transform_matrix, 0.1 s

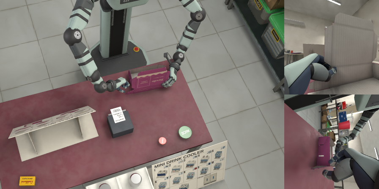R 517 -158 72, 31 45 -84, -57 79 21, 13, tips 12 21 104, 13 57 105, 5 37 62, -8 34 55. L 539 66 48, 26 -86 -44, -89 -3 -46, 0, tips 15 -43 100, 18 -51 105, 3 -47 104, -11 -44 103. Base. Camera 1336 -567 1876, -37 24 -90, 35 93 11
right matrix: -0.758 -0.575 0.309 0.517 -0.415 0.790 0.452 -0.158 -0.504 0.214 -0.837 0.072; gripper: 0.013; thumb: 0.012 0.021 0.104; index: 0.013 0.057 0.105; middle: 0.005 0.037 0.062; ring: -0.008 0.034 0.055
left matrix: -0.380 -0.888 0.258 0.539 -0.510 -0.032 -0.860 0.066 0.772 -0.458 -0.441 0.048; gripper: 0.000; thumb: 0.015 -0.043 0.100; index: 0.018 -0.051 0.105; middle: 0.003 -0.047 0.104; ring: -0.011 -0.044 0.103
base: 0.000 0.000 0.000

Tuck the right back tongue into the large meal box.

right matrix: -0.660 -0.673 0.334 0.527 -0.508 0.727 0.462 -0.164 -0.554 0.135 -0.822 0.068; middle: 0.005 0.036 0.061; ring: -0.008 0.034 0.056
left matrix: -0.377 -0.890 0.257 0.539 -0.515 -0.029 -0.857 0.066 0.770 -0.455 -0.447 0.044; thumb: 0.010 -0.058 0.091; index: 0.017 -0.032 0.097; middle: 0.004 -0.039 0.100; ring: -0.010 -0.044 0.103
